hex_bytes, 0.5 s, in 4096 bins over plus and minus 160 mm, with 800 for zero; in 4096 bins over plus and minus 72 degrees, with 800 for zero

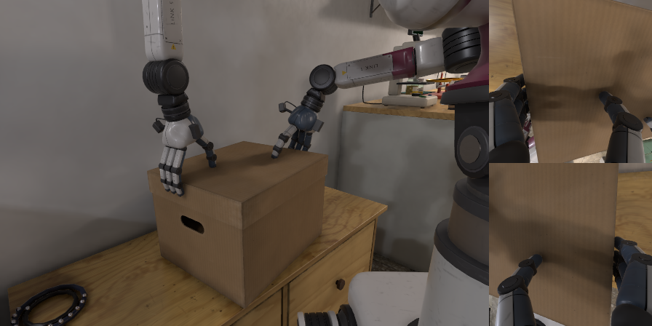R 113 236 812, -46 89 -4, 54 32 78, 109, tips 0 -56 147, 23 70 145, 0 70 145, -23 71 145. L -127 232 659, 15 97 20, 62 -25 74, 108, tips 0 56 147, 23 -70 145, 0 -70 145, -23 -70 145. Camera 492, -1 31 95, 100 3 0

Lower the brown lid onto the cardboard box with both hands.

85A8826D48008008000008007147DC8008B87EB8008B67F28008B27F780476F6D08008008000008008F87DE80073E7EB8007467EE8007517F0
